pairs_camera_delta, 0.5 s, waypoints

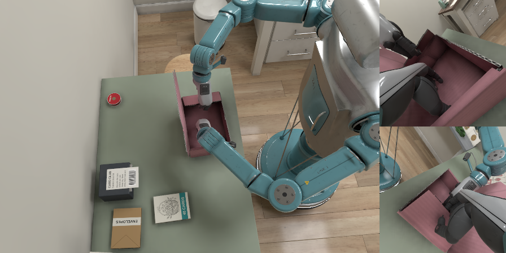R 47 -96 1218, -14 20 97, 15 97 -18, 0, tips 17 35 105, 19 51 110, 7 45 63. L 47 43 1238, -11 46 88, 16 88 -44, 48, tips 13 -3 124, 14 -88 125, 6 -44 73. Base. Camera 1143, -4 -45 -89

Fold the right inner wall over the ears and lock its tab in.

R: position x=-10 y=-54 z=+19 rotation rx=-14.9 ry=+2.6 rz=-1.1 grip=+1 thumb thumb_x=+1 thumb_y=+6 thumb_z=-3 index index_x=+4 index_y=-17 index_z=-16 middle middle_x=+0 middle_y=+0 middle_z=+0 | L: position x=+3 y=+10 z=+13 rotation rx=+0.0 ry=+0.9 rz=+0.0 grip=+2 thumb thumb_x=+2 thumb_y=+1 thumb_z=+0 index index_x=+1 index_y=-3 index_z=+0 middle middle_x=+0 middle_y=+0 middle_z=+0 | base forward=+0 left=+0 turn_left=+0.0
